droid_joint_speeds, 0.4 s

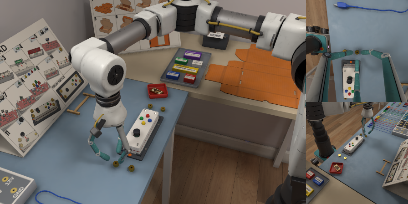R joints 100 10 -95 84 -87 86 -83, 511 111 844, 0 0 -100, 92 -39 0, 31, tips 0 -22 200, 19 11 199, -19 11 199. Torso joints 255. Base. Camera 197 564 1470, 31 -72 -62, -92 -40 1

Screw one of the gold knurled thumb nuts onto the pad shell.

[-0.07, -0.01, -0.04, -0.01, -0.06, -0.06, 0.00, 0.85, 0.000, 0.004, 0.001, -0.007, -0.004, 0.000, 0.004, -0.004, 0.001, 0.000, 0.000, 0.000, 0.000]
